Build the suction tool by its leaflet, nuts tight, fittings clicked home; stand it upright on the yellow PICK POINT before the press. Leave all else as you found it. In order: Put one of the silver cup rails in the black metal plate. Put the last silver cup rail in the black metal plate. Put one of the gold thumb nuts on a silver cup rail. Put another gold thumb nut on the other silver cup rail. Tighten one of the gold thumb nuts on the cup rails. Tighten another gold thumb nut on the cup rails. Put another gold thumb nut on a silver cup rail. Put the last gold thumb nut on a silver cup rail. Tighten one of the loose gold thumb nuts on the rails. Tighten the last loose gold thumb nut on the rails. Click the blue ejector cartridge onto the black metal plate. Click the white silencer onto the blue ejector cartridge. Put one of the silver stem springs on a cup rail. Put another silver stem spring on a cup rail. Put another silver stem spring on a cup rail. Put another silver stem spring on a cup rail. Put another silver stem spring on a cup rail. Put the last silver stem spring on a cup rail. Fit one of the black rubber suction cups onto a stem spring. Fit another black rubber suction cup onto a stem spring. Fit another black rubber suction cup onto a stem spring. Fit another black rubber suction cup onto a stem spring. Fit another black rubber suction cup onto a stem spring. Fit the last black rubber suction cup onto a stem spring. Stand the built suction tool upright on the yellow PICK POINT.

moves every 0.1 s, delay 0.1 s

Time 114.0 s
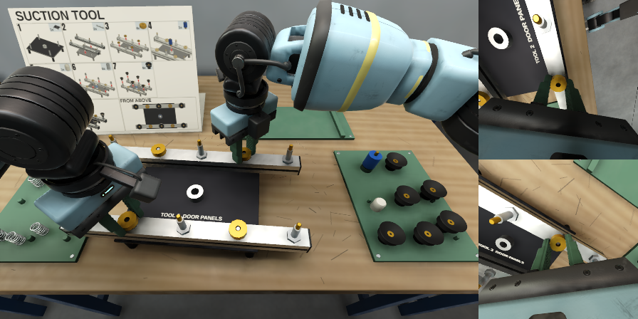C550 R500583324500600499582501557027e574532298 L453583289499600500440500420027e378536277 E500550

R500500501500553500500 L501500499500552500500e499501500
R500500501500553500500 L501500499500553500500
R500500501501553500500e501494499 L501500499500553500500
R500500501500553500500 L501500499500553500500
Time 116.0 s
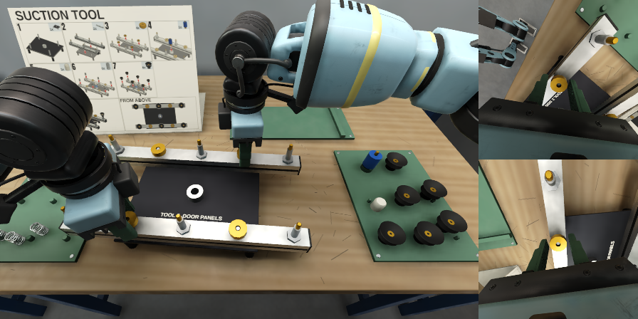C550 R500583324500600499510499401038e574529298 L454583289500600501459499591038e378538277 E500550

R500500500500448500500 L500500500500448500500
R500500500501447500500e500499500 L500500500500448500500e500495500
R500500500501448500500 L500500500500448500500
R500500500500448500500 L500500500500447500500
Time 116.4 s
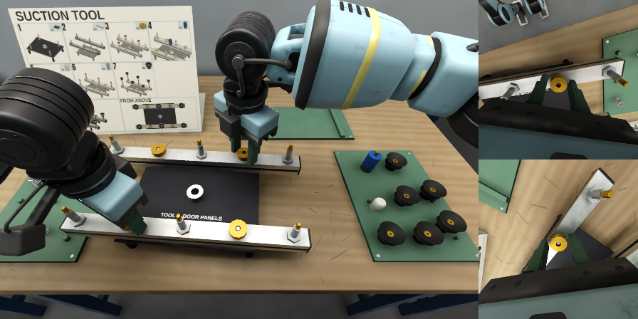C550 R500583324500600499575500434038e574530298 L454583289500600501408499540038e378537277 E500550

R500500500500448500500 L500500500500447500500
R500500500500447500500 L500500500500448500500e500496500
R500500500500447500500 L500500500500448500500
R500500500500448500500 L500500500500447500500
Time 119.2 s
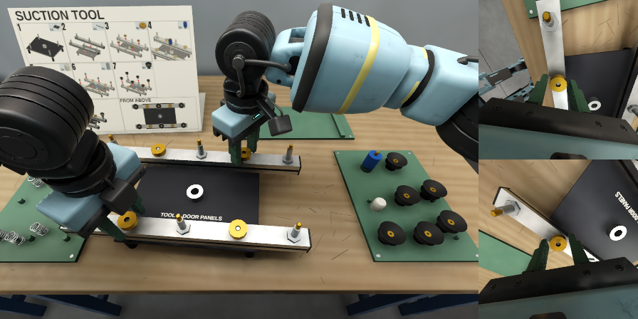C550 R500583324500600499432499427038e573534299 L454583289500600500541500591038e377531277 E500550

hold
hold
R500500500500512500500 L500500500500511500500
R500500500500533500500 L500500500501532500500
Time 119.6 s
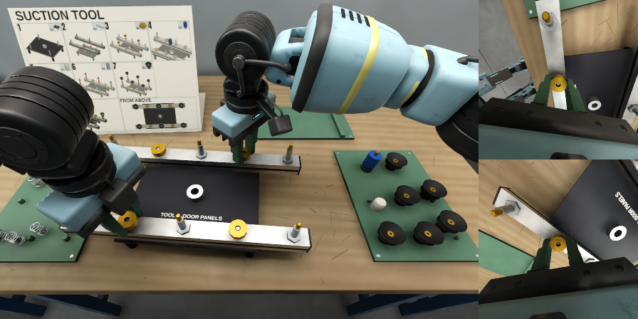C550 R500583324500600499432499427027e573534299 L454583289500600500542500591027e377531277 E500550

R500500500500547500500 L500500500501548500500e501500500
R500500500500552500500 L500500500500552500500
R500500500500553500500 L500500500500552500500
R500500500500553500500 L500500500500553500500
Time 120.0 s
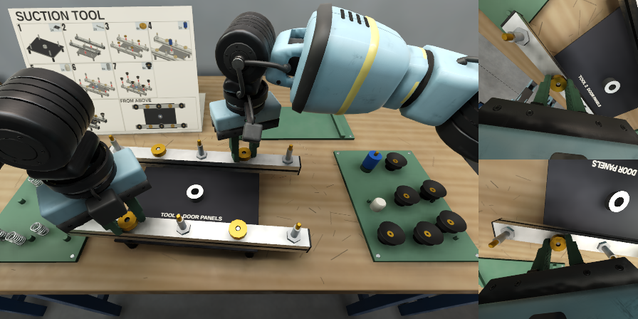C550 R500583324500600499402500479027e573534299 L454583289499600500586500551027e377532277 E500550

R500500500500552500500e500496500 L500500500500553500500e500502500
R500500500500552500500 L500500500500552500500
R500500500500553500500 L501500500500552500500
R500500500500552500500 L501500500500553500500
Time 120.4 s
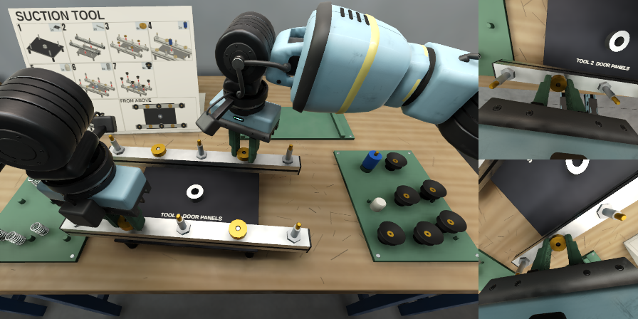C550 R500583324500600499416501554027e573533299 L453583289499600500597501475027e377533277 E500550

R500500500500552500500 L501500500500553500500e499500500
R500500500500553500500 L501500500500553500500
R500500500500552500500 L501500500500552500500
R500500500500552500500 L501500500500553500500
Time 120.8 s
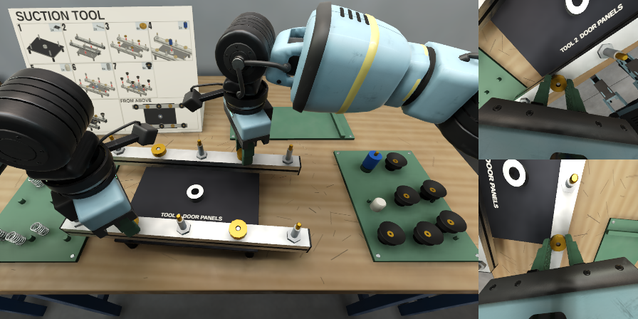C550 R500583324500600499488501599027e573533299 L453583289499600500542501409027e377535277 E500550

R500500500500553500500e500495500 L501500500500553500500e500500500
R500500500500553500500 L501500500500552500500
R500500500500552500500 L501500499500552500500
R500500500500552500500 L501500499500553500500
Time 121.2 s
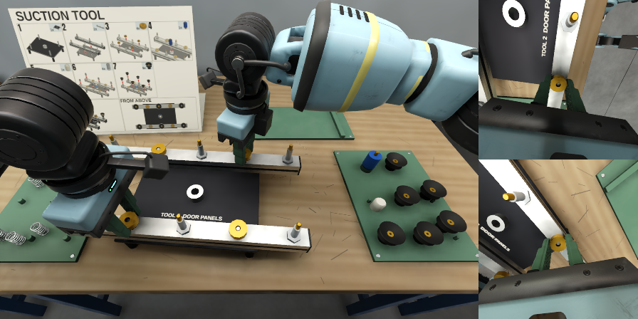C550 R500583324500600499562501579027e574532299 L453583290500600500466500406027e377536277 E500550

R500500500500553500500 L501500499500553500500
R500500500500553500500 L501500499500553500500e502500501
R500500501500552500500 L501500499500553500500
R500500501500552500500 L501500499500553500500
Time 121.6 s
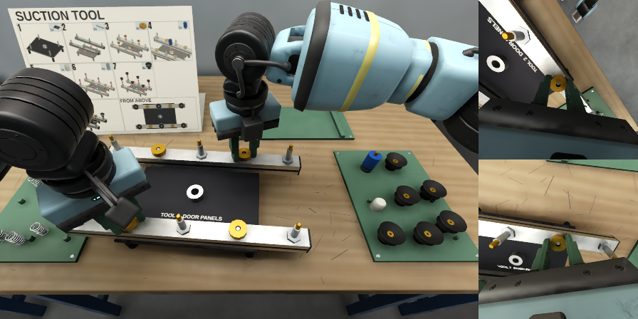C550 R500583324500600499599500512027e574531298 L454583290500600500409500458027e377536277 E500550

R500500500500553500500e499495500 L501500499500553500500
R500500500500553500500 L501500499500553500500e499500500
R500500500500552500500 L500500499500552500500
R500500500500552500500 L500500499500553500500
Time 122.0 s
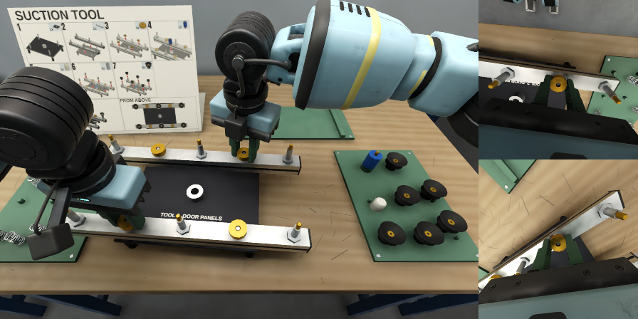C550 R500583324500600499584499446027e574530298 L454583289500600500403500525027e378537277 E500550

R500500500500553500500 L500500499500553500500
R500500500500553500500 L500500499500553500500e500501500
R500500500500541500500 L500500499500541500500
R500500500500520500500 L500500499500520500500
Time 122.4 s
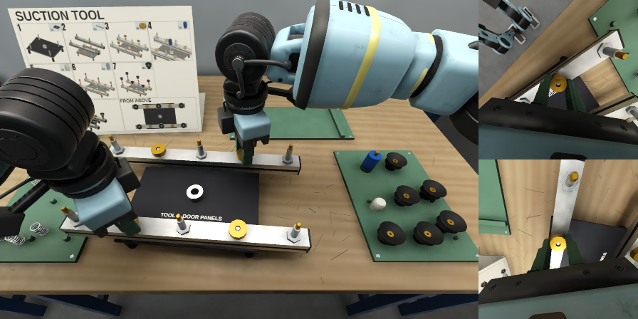C550 R500583324500600499522499402027e573529298 L454583289500600500450500586027e378539277 E500550

hold
hold
R500500500500500500511 L500500499500500500511
hold
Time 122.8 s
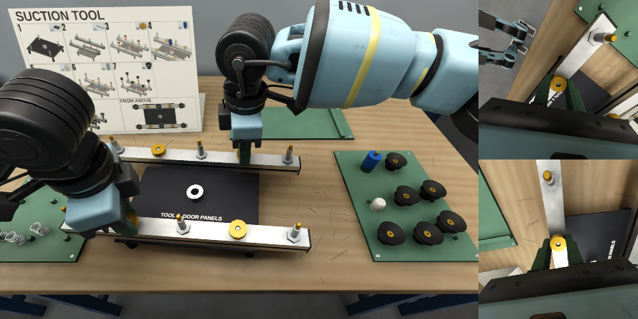C550 R500584324500600499504499400027e573529298 L454583289500600500466500594027e378539277 E500550

hold
hold
R500500500500496500500 L500500501500496500500
R500500500500478500500 L500500500500478500500
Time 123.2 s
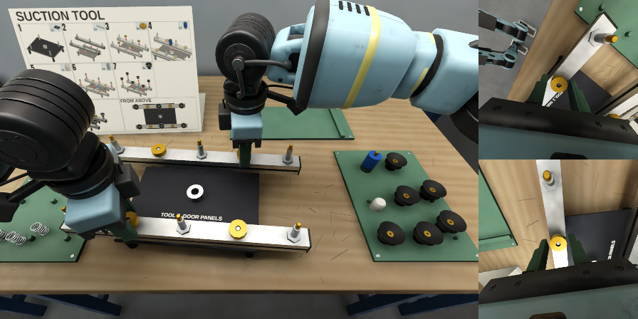C550 R500584324500600499505499400038e574529298 L454583289500600500465500594038e378539277 E500550

R500500500500459500500 L500500500500458500500
R500500500500450500500 L500500500500449500500e501495500
R500500500500447500500 L500500500500448500500
R500500500500447500500 L500500500500448500500
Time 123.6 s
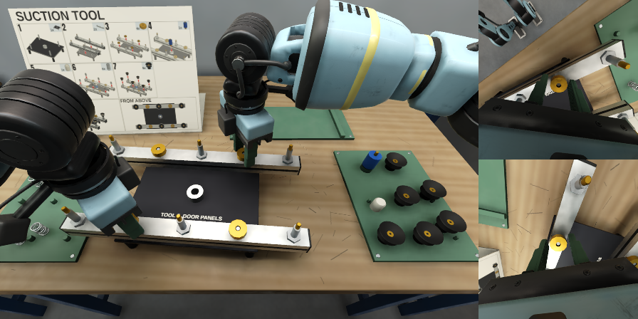C550 R500583324500600499552499415038e574530298 L454583289500600500424500565038e378538277 E500550

R500500500500447500500 L500500500500447500500
R500500500501448500500 L500500500500447500500e500496500
R500500500501448500500 L500500500500448500500
R500500500500448500500 L500500500500448500500
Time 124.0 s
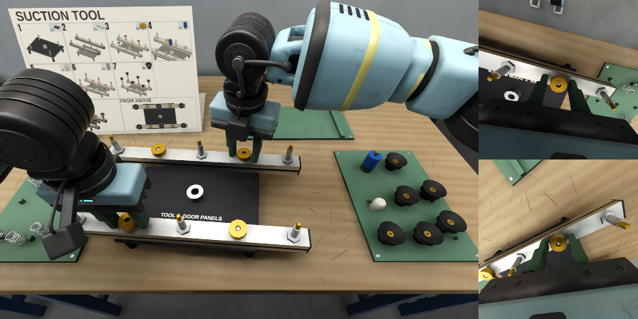C550 R500583324500600499597500477038e574531298 L454583289500600500400500492038e378537277 E500550

R500500500500448500500e500500500 L500500500500448500500
R500501500500447500500 L500500500500447500500
R500500500500447500500 L500500500500447500500e501496500
R500500500500448500500 L500500500500448500500
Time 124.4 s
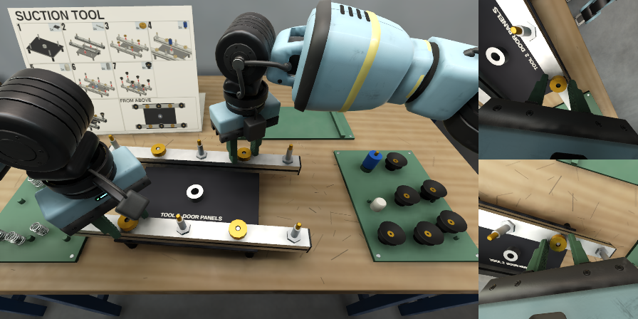C550 R500583324500600499585500553038e574532298 L454583289500600501435500424038e377536277 E500550

R500500500500448500500 L500500500500448500500
R500500500500448500500 L500500500500448500500e500497500
R500500500500447500500 L500500500500447500500
R500500500500447500500 L500500500500447500500
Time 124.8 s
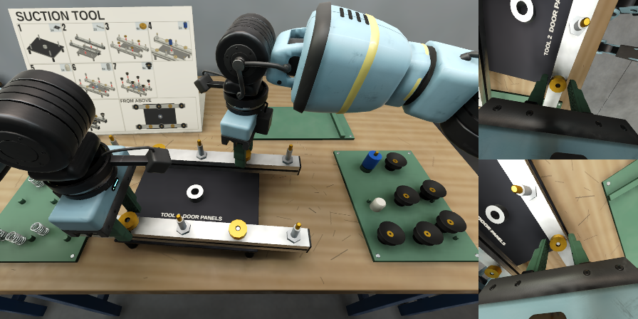C550 R500584324500600499523501597038e574533299 L454583289499600501507501400038e378535277 E500550

R500500500500448500500 L500500500500448499500e500496499
R500500501500448500500 L500500500500448499500
R500500500500448500500 L500500499500448500500
R500500500500447500500 L500500500500447500500
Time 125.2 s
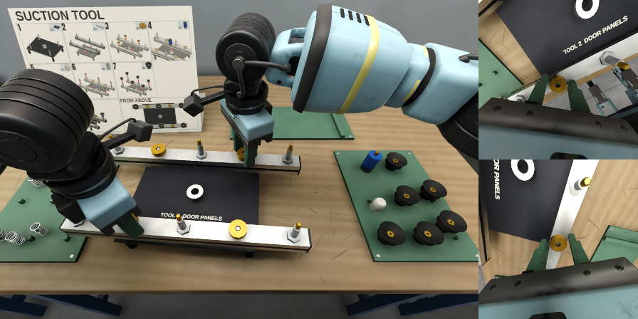C550 R500583325500600499440501580038e574534299 L454583289500600501582501442038e377534277 E500550

R500500500500447500500 L500500500500447500500e498495499
R500500500500447500500 L500500500500447499500
R500500500500448500500 L500499500500448500500
R500500500500448500500 L500500500500448500500
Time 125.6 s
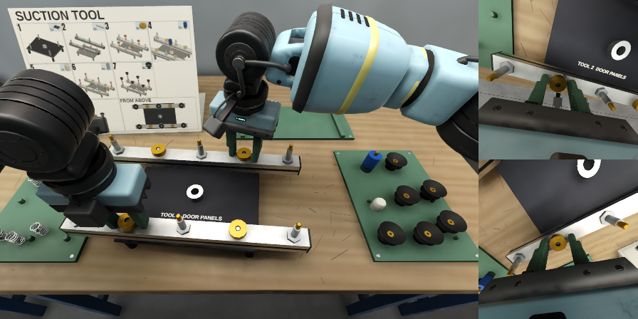C550 R500583324500600499401500513038e573535299 L454583289500600501598500518038e377532277 E500550

R500500500500448500500e500497500 L500500500500448500500e499496499
R500500500500447500500 L500500500500447499500
R500500500501451500500 L500500500500451499500
R500501500500470500500 L500500500500470500500
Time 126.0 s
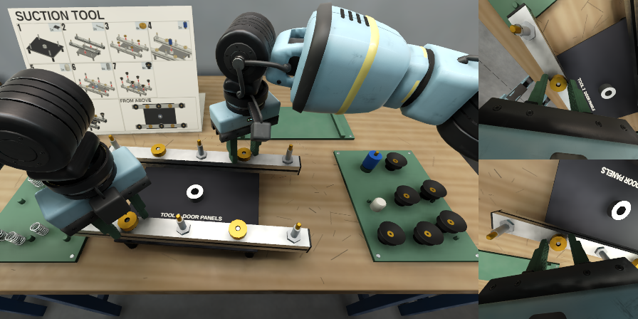C550 R500583325500600499415499447038e573534299 L454583289500600501565500576038e377531277 E500550

R500500500500489500500 L500500500500489500500
hold
hold
R500500500500500500462 L500500500500500500462
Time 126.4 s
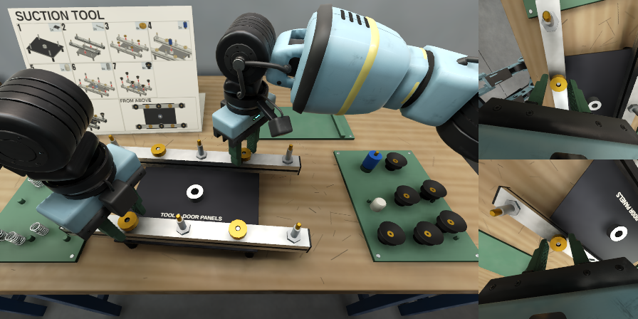C550 R500583324500600499433499426038e574534299 L454583289500600500542500591038e377532276 E500550

R500500500
hold
hold
R500500500500504500500 L500500500500504500500
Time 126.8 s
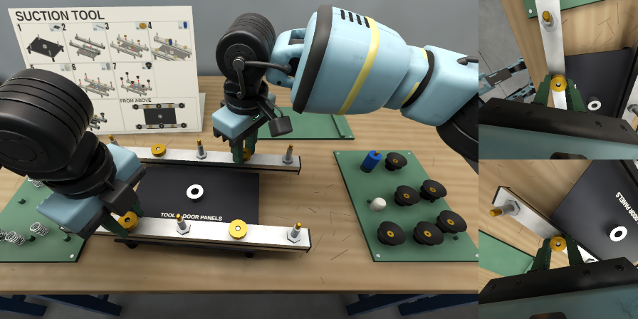C550 R500583324500600499433499426027e574534299 L454583289500600501542499591027e377532276 E500550

R500500500500522500500 L500500500500522500500e501498500
R500500500500542500500 L500500500500542501500
R500500500500551500500 L500500500500551501500
R500500500500552500500 L500500500500552500500
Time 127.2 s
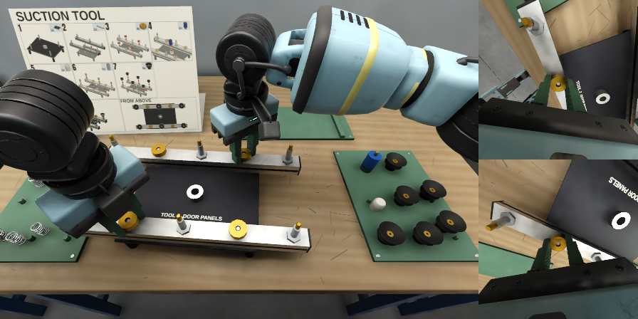C550 R500584324500600499413500451027e574534299 L454583289500600500568500573027e377532277 E500550

R500500500500553500500 L500500500500553500500e500501500
R500500500500553500500 L500500500500553500500
R500500500500553500500 L500500500500553500500
R500500500500552500500e499495500 L500500500500552500500
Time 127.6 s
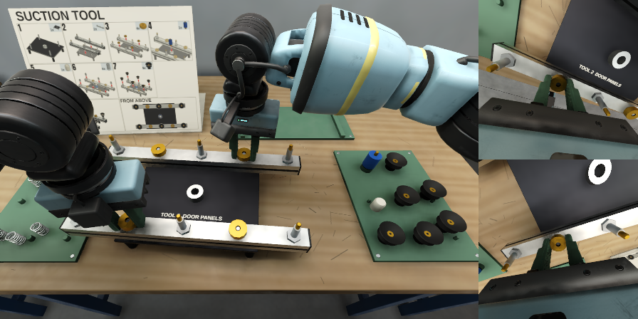C550 R500583324500600500404500527027e574534299 L454583289500600500600500503027e377533276 E500550

R500500500500552500500 L501500500500552500500
R500500500500552500500 L501500500500552500500e501500501
R500500500500553501500 L501500500500553500500
R500500500500553501500 L501500500500553500500
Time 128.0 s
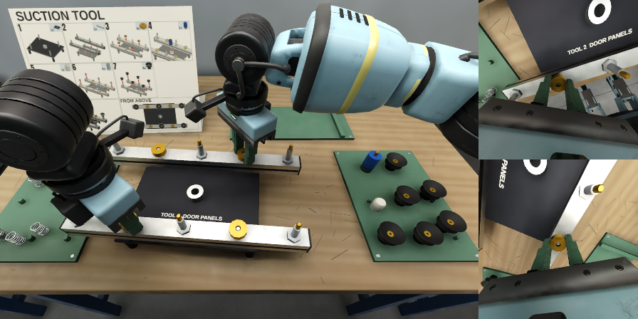C550 R500584324500600499451501587027e574533299 L454583289500600500573500432027e377534277 E500550

R500500500500553500500 L501500500500553500500
R500500500500552500500 L501500500501552500500e502502501
R500500500500552500500 L501500500501552500500
R500500500500553500500 L501500500500553500500
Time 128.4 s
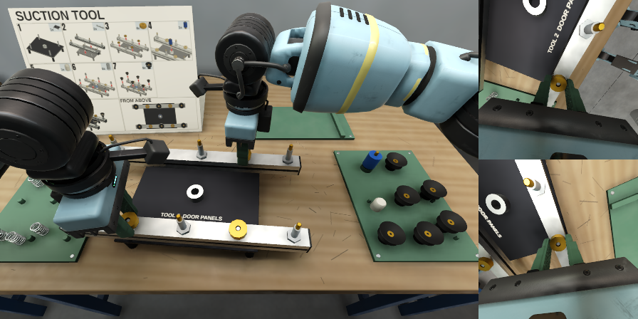C550 R500583324500600499527501596027e574533299 L453583289500600500504500400027e377535277 E500550

R500500500500553500500e500495500 L501500499500553500500e500500500
R500500501500553500500 L501500499501553500500
R500500501500552500500 L501500499500553500500
R500500501500552500500 L501500499500553500500
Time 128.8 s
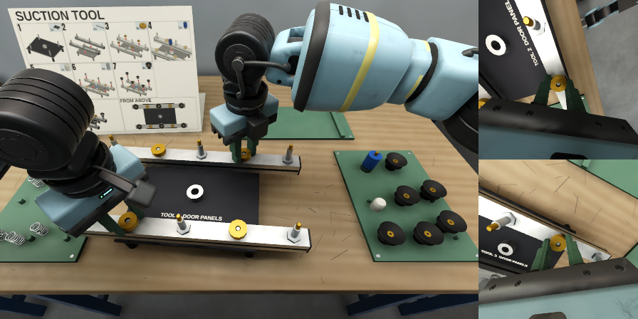C550 R500584324500600499587500549027e573531298 L453583290499600500432500427027e377536277 E500550

R500500501500553500500 L501500499500553500500e499500500
R500500501501553500500 L501500499500553500500
R500500501501553500500 L501500499500553500500
R500500501500552500500 L501500499500552500500
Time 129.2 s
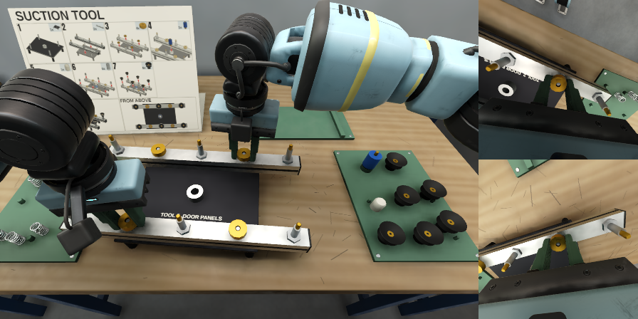C550 R500584324500600499596499473027e573531298 L454583290500600500400500497027e377537277 E500550

R500500501500553500500e500495499 L500500499500552500500e500501500
R500500501500553500500 L500500499500553500500
R500500501500553500500 L500500499500553500500
R500500501500549500500 L500500499500549500500
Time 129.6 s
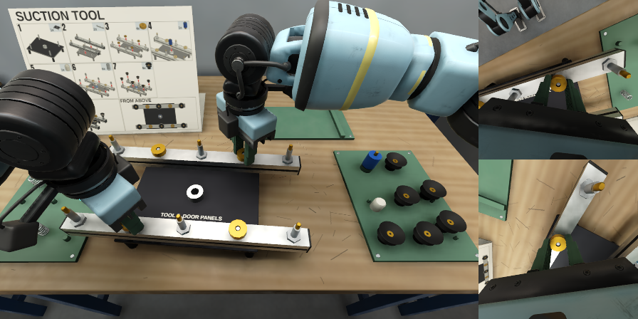C550 R500584324500600499549499413027e573530298 L454584290500600500427500568027e378538277 E500550

R500500500500531500500 L500500499500531500500e500499500
L500500499500512500500
hold
hold
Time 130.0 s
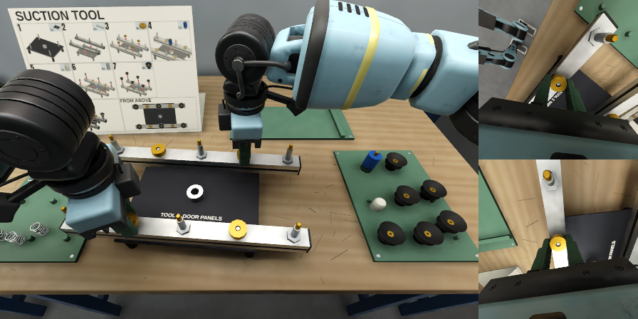C550 R500584324500600499504499400027e573529298 L454583289500600500466500594027e378538277 E500550

R500500500500500500511 L500500499500500500511
hold
hold
hold
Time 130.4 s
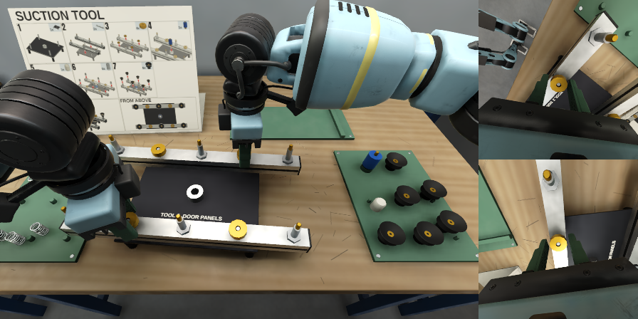C550 R500584324500600499504499400038e574529298 L454583289500600500466500594038e378538277 E500550

R500500500500497500500 L500500501500496500500
R500500500500481500500 L499500501500478500500
R500500500500464500500 L500500500500458500500
R500500500500457500500 L500500500500449500500e500497500
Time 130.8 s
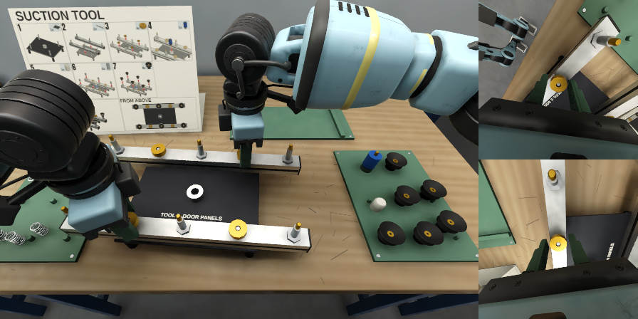C550 R500584324500600499523499403038e574530298 L454583289500600500446500584038e378539277 E500550

R500500500500455500500 L500500500500448500500
R500500500500455500500 L500500500500447500500
R500500500501455500500 L500500499500447500500e500497500
R500500500501455500500 L500500500500448500500
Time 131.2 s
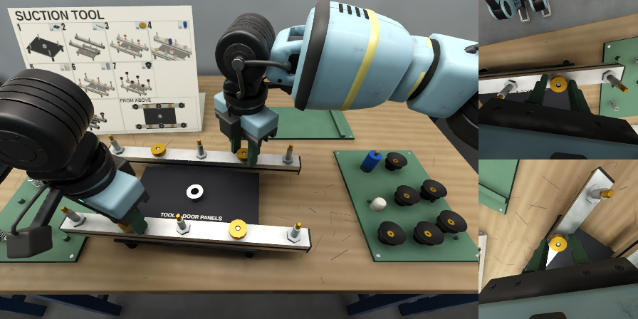C550 R500584324500600499573499432038e573531298 L454583289500600500405500531038e377538277 E500550

R500500500500455500500 L500500500500448500500
R500500500500455500500 L500500500500447500500e500497500
R500500500500455500500 L500500500500447500500
R500500500500455500500 L500500500500448500500
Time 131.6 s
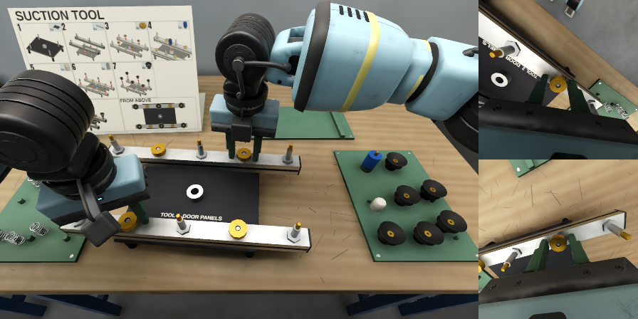C550 R500584324500600500600500501038e574532298 L454583289500600501416500446038e377536277 E500550

R500500500500455500500 L500500500500447500500e500497500
R500500500500455500500 L500500500500447500500
R500500500500455500500 L500500500500448500500
R500500500500456500500 L500500500500448499500e500497499
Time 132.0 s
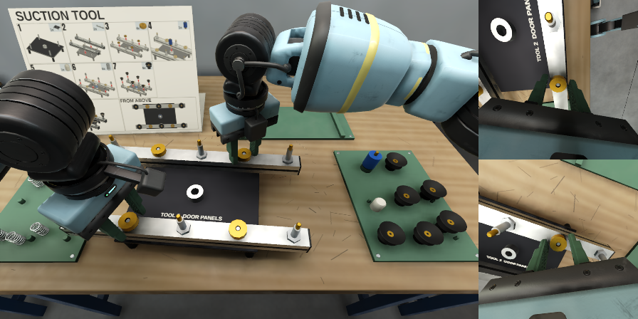C550 R500584324500600499578501563038e574533299 L454584289499600501478500402038e377536277 E500550

R500500500500455500500 L500500500500447499500
R500500500500455500500 L500500500500447500500
R500500501500455500500e500498500 L500500500499448500500e501497500
R500500501500455500500 L500500500500448500500
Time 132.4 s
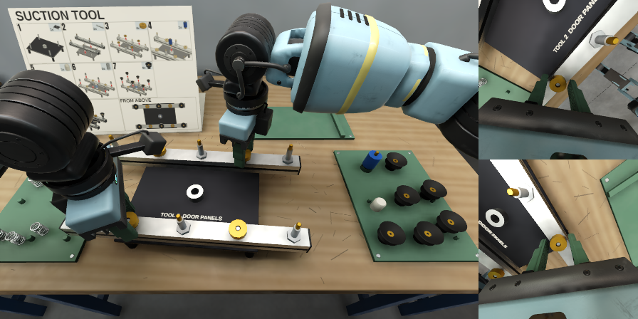C550 R500584324500600499530501595038e574533299 L454583289500600501545501411038e377535277 E500550

R500500500500455500500 L500500500500447500500
R500500499500455500500 L500500500500447500500e500497500
R500500500500455500500 L500500500500448499500
R500500500500455500500 L500500500500448499500
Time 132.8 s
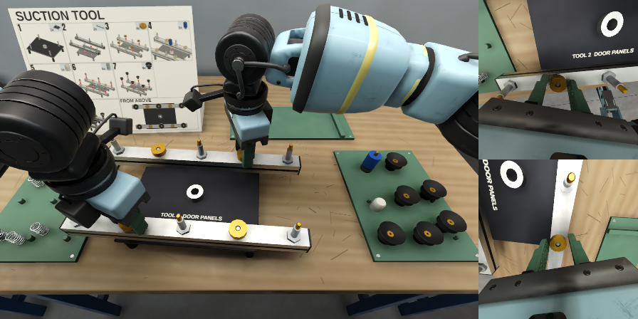C550 R500584324500600499464501593038e573533299 L454584289499600500595501469038e377534277 E500550

R500500500500456500500 L500500500500448500500e500497500
R500500500500455500500 L500500500500447500500
R500500500500455500500 L500500500500447500500
R500500500500455500500 L500500500500447500500e501495500
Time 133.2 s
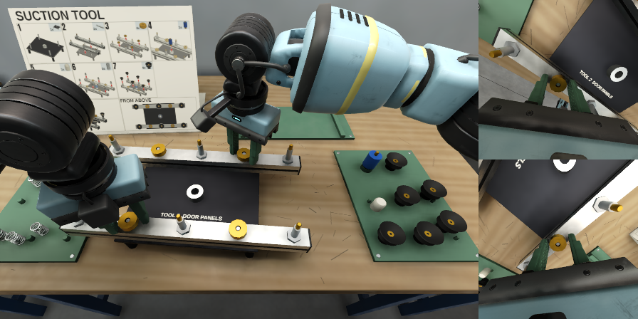C550 R500584324500600499414500551038e573534299 L454583289500600501589500545038e377532277 E500550

R500500500500458500500 L500500500500451500500
R500500500500474500500 L500500500500470499500
R500501500500491500500 L500500500500489499500
R500500500 L500499500500498500500
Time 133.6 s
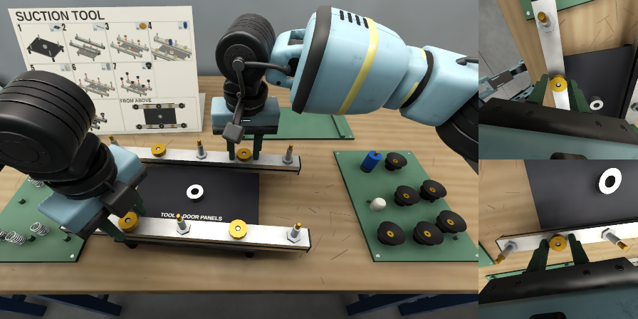C550 R500584324500600499400500497038e573535299 L454584289500600500544500590038e377532276 E500550

hold
R500500500500500500462 L500500500500501500462
R500500500
L500500500500500500500
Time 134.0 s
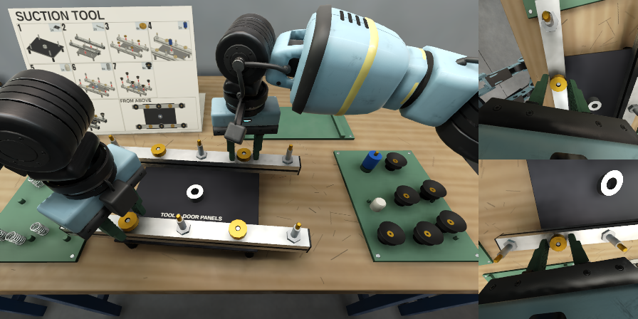C550 R500584324500600499400500496037e573535299 L454583289500600500542500591030e377531276 E500550

hold
L500500500500504500500
L500500500500523500500
L500500500500543500500
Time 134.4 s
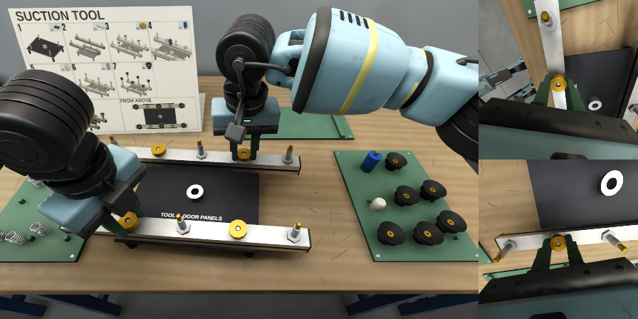C550 R500584324500600499400500496027e574535299 L454583289500600500544500590027e377532276 E500550

L500501500500553500500e500501500
R500500500500504500500 L500501500500555500500
R500500500500522500500 L500501500500555500500
R500500500500542500500 L500500500500555500500
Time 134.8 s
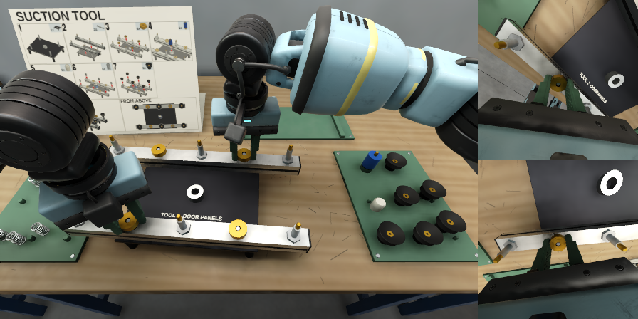C550 R500584325500600499400500498027e573535299 L454584289500600500592500539027e377533277 E500550

R500500500500551500500 L500500500500555500500e502501501
R500500500500553500500e500496500 L500500500501556500500
R500500500500553500500 L501500500501555500500
R500500500500554500500 L501500500500555500500
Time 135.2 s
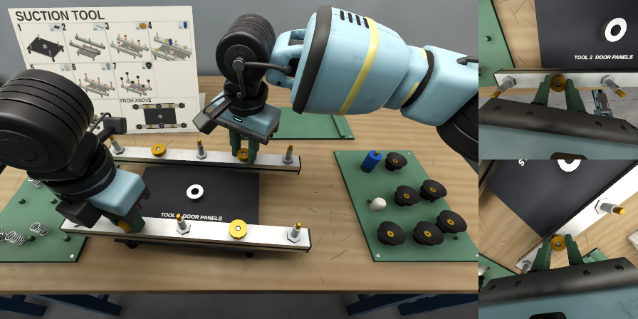C550 R500584324500600499428501570027e574533299 L453583289500600500586500449027e377534277 E500550

R500500500500553500500 L501500500500555500500
R500500500500553500500 L501501500500556500500e501502501
R499500500500553500500 L501501500500555500500
R499500500500553500500 L501501500500555500500
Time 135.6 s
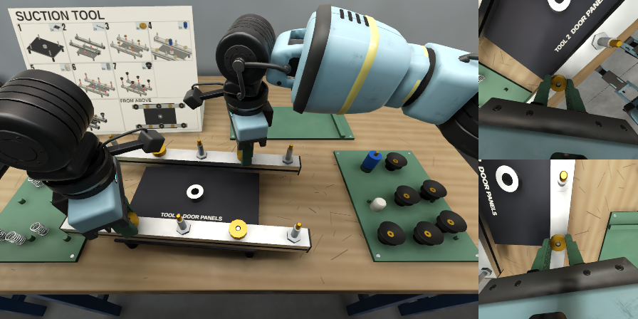C550 R500584324500600499490501599027e574533299 L453583289500600500531500405027e377535277 E500550

R499500500500553500500e500495500 L501501500500555500500e500501500
R500500500500553500500 L501501499500556500500
R500500501500553500500 L501501499500556500500
R500500501500553500500 L501500499500555500500
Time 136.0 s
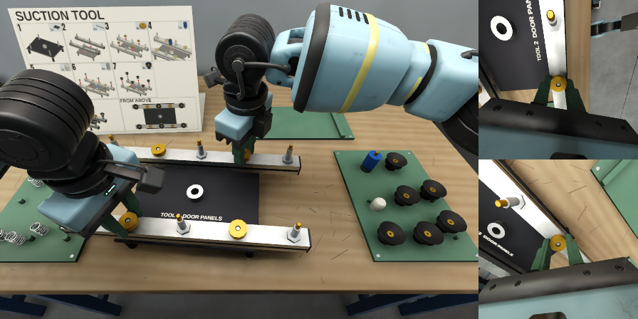C550 R500584324500600499571500571027e574532298 L453584289500600500443500418027e377536277 E500550

R500500501500553500500 L501500499500555500500e499499500
R500500501500552500500 L501500499500556500500
R500500501500544500500 L501501499500556500500
R500500501500536500500 L501500499500555500500
